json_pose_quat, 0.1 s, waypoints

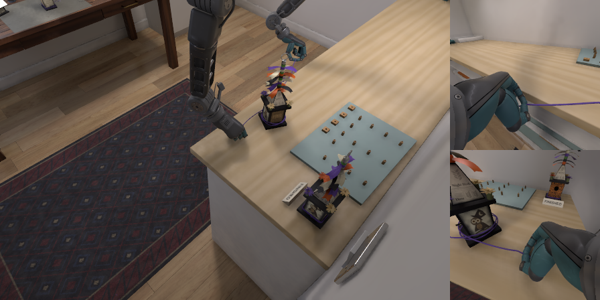R 136 -393 807, -9 45 -89, 100 1 -9, 0, tips 17 39 106, 20 49 107, 7 45 63, -11 43 56. L 11 136 804, 44 -30 -85, -64 -77 -6, 0, tips 17 -39 105, 20 -48 107, 7 -45 63, -10 -43 56. Base. Camera 608 -936 1612, -44 44 -79, 70 72 1
{"right": {"position": [0.136, -0.393, 0.807], "rotation": [0.196, -0.691, -0.683, -0.131], "gripper": 0.000, "thumb": [0.017, 0.039, 0.106], "index": [0.020, 0.049, 0.107], "middle": [0.007, 0.045, 0.063], "ring": [-0.011, 0.043, 0.056]}, "left": {"position": [0.011, 0.136, 0.804], "rotation": [0.067, 0.902, -0.333, 0.267], "gripper": 0.000, "thumb": [0.017, -0.039, 0.105], "index": [0.020, -0.048, 0.107], "middle": [0.007, -0.045, 0.063], "ring": [-0.010, -0.043, 0.056]}, "base": [0.000, 0.000, 0.000]}

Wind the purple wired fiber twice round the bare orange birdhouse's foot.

{"right": {"position": [0.158, -0.391, 0.807], "rotation": [0.170, -0.623, -0.756, -0.108], "thumb": [0.019, 0.046, 0.102], "index": [0.022, 0.041, 0.102]}, "left": {"position": [-0.009, 0.131, 0.797], "rotation": [0.067, 0.909, -0.333, 0.242], "thumb": [0.018, -0.047, 0.101], "index": [0.021, -0.041, 0.102]}}
